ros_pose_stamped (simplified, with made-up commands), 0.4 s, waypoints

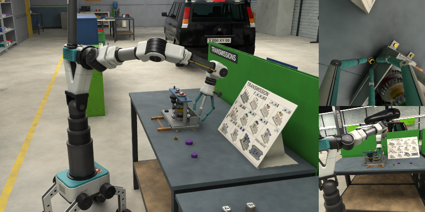R 410 -637 33, -23 13 -96, -83 48 26, 30, tips 0 -22 200, 18 10 200, -19 10 200. Base. Camera -876 -1722 665, 64 70 -32, 74 -67 0
pose: {position: {x: 0.4104, y: -0.6369, z: 0.0326}, orientation: {x: 0.495, y: -0.859, z: -0.114, w: 0.068}}
gripper: {position: 0.0300}
thumb: {thumb_x: 0.0000, thumb_y: -0.0219, thumb_z: 0.1996}
index: {index_x: 0.0183, index_y: 0.0101, index_z: 0.1997}
middle: {middle_x: -0.0190, middle_y: 0.0099, middle_z: 0.1998}
base: {forward: 0.0000, left: 0.0000, turn_left: 0.000}

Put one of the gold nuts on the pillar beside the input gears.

pose: {position: {x: 0.4094, y: -0.6371, z: 0.0166}, orientation: {x: 0.495, y: -0.859, z: -0.114, w: 0.067}}
gripper: {position: 0.0299}
thumb: {thumb_x: 0.0000, thumb_y: -0.0218, thumb_z: 0.1996}
index: {index_x: 0.0176, index_y: 0.0104, index_z: 0.1991}
middle: {middle_x: -0.0180, middle_y: 0.0116, middle_z: 0.1998}
